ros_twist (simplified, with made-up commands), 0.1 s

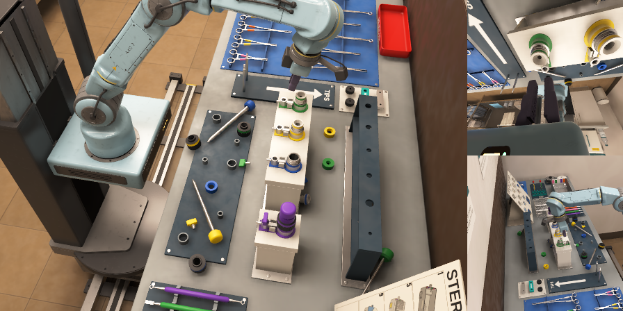R 586 -4 192, -18 5 -98, 3 -100 -5, 12. Base. Camera 606 -826 917, -12 62 -77, 98 19 0

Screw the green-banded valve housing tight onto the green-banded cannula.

twist: {linear: {x: -0.088, y: 0.007, z: -0.016}, angular: {x: 0.23, y: -0.16, z: 1.63}}
gripper: {position: 0.012}
cmd_vel: {linear: {x: 0.000, y: 0.000}, angular: {z: 0.00}}
